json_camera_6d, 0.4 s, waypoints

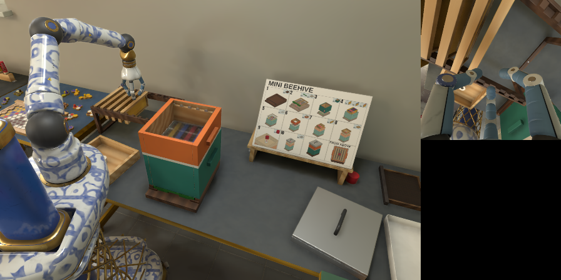R -371 -222 1311, -4 78 63, 93 25 -26, 34, tips 0 -26 146, 22 12 146, -21 13 147. Base. Camera 884, 0 -78 -62
{"arm": {"position": [-0.371, -0.222, 1.311], "rotation": [0.359, -0.574, 0.736, 0.933, 0.250, -0.260], "gripper": 0.034, "thumb": [0.000, -0.026, 0.146], "index": [0.022, 0.012, 0.146], "middle": [-0.021, 0.013, 0.147]}, "base": [0.000, 0.000, 0.000]}

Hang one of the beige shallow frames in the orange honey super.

{"arm": {"position": [-0.385, -0.220, 1.376], "rotation": [0.364, -0.581, 0.728, 0.930, 0.269, -0.250], "gripper": 0.035, "thumb": [0.000, -0.026, 0.146], "index": [0.022, 0.012, 0.146], "middle": [-0.022, 0.013, 0.147]}, "base": [0.000, 0.000, 0.000]}
